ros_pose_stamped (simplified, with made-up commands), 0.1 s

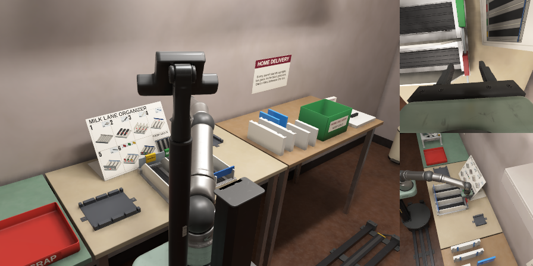R 628 -387 93, 0 1 -100, 100 -3 0, 60. Base. Camera -597 528 917, 69 -57 -45, -61 -79 5
pose: {position: {x: 0.6278, y: -0.3871, z: 0.0933}, orientation: {x: -0.717, y: -0.697, z: -0.001, w: 0.004}}
gripper: {position: 0.0603}
base: {forward: 0.0000, left: 0.0000, turn_left: 0.000}

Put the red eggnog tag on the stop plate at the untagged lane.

pose: {position: {x: 0.6187, y: -0.3868, z: 0.1323}, orientation: {x: -0.717, y: -0.697, z: -0.001, w: 0.004}}
base: {forward: 0.0000, left: -0.0001, turn_left: 0.000}
